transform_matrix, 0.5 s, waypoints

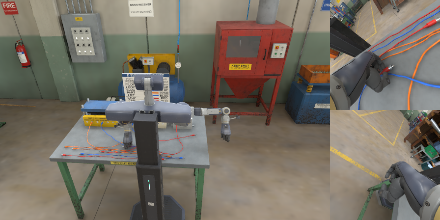R 278 -575 76, 0 -2 -100, -100 -1 0, 9, tips 17 30 106, 18 64 107, 6 43 74, -10 40 66, -22 39 59. L 216 264 -4, 0 3 -100, 99 15 0, 0, tips 18 -35 104, 19 -56 108, 6 -44 66, -10 -40 59, -21 -40 53. Base. Camera -1208 -265 1232, 85 11 -51, 11 -99 -3
right matrix: 0.013 -1.000 -0.001 0.278 -1.000 -0.013 -0.024 -0.575 0.024 0.002 -1.000 0.076; gripper: 0.009; thumb: 0.017 0.030 0.106; index: 0.018 0.064 0.107; middle: 0.006 0.043 0.074; ring: -0.010 0.040 0.066; little: -0.022 0.039 0.059
left matrix: -0.147 0.989 0.001 0.216 0.989 0.147 0.028 0.264 0.028 0.005 -1.000 -0.004; gripper: 0.000; thumb: 0.018 -0.035 0.104; index: 0.019 -0.056 0.108; middle: 0.006 -0.044 0.066; ring: -0.010 -0.040 0.059; little: -0.021 -0.040 0.053
base: 0.000 0.000 0.000

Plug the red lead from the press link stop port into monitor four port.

right matrix: 0.022 -1.000 -0.001 0.279 -0.999 -0.022 -0.026 -0.607 0.026 0.001 -1.000 0.076; index: 0.018 0.063 0.108; middle: 0.006 0.044 0.073; little: -0.021 0.039 0.059
left matrix: -0.087 0.996 -0.002 0.220 0.996 0.087 0.026 0.260 0.026 0.000 -1.000 0.037; thumb: 0.020 -0.054 0.094; index: 0.023 -0.036 0.094; middle: 0.006 -0.045 0.063; ring: -0.011 -0.042 0.057; little: -0.021 -0.041 0.052
base: 0.000 -0.001 0.000
